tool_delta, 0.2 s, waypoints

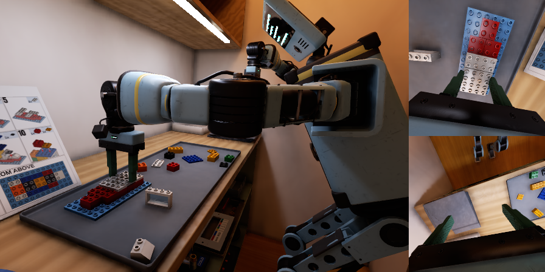R 244 -1 1102, 1 100 0, -46 0 -89, 110. L -206 235 523, 0 100 -1, -92 1 38, 57. Camera 1125, 1 22 98, 100 -6 0

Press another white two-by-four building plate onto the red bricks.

R499501501500500500500 L500499518500500500490
